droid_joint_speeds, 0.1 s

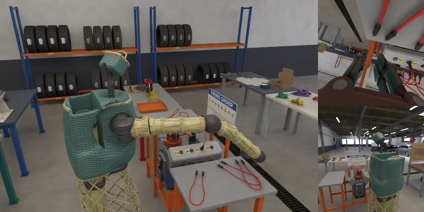R joints 98 25 11 51 55 -66 54, 988 -320 105, 30 84 -46, -94 34 0, 28. Torso joints 827. Base. Camera -283 -1453 1128, 39 84 -37, 90 -43 -1

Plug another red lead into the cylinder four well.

[-0.11, -0.01, 0.03, -0.09, 0.01, -0.01, -0.02, 0.75, 0.001, 0.000, 0.000, 0.00]
